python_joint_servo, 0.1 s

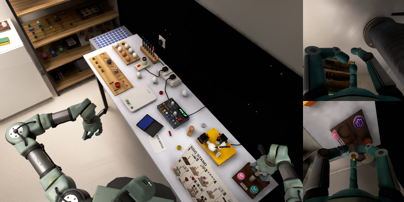R joints 105 77 -123 84 -111 86 -99, 419 -576 147, 0 -2 -100, -18 -98 2, 32, tips 0 -23 146, 21 12 146, -21 12 147. L joints 103 61 -97 119 -118 110 -68, 419 300 267, 0 0 -100, -1 -100 0, 10, tips 0 0 147, 16 -10 109, -16 -10 108. Torso joints 391. Base. Camera -91 -97 1362, 57 11 -81, 19 -98 0
right.servo_j([1.834, 1.345, -2.144, 1.473, -1.930, 1.493, -1.724])
right.gripper.move(0.032)
right.move_thumb(0.000, -0.023, 0.146)
right.move_index(0.021, 0.012, 0.146)
right.move_middle(-0.021, 0.012, 0.147)
left.servo_j([1.790, 1.058, -1.687, 2.071, -2.065, 1.924, -1.192])
left.gripper.move(0.010)
left.move_thumb(0.000, 0.000, 0.147)
left.move_index(0.016, -0.010, 0.109)
left.move_middle(-0.016, -0.010, 0.108)
torso.move(0.391)
base.move(0.000, 0.000, 0.000)

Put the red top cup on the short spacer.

right.servo_j([1.840, 1.346, -2.144, 1.473, -1.932, 1.500, -1.729])
right.gripper.move(0.033)
right.move_thumb(0.000, -0.024, 0.147)
right.move_middle(-0.020, 0.012, 0.146)
left.move_index(0.016, -0.010, 0.108)
left.move_middle(-0.017, -0.010, 0.108)
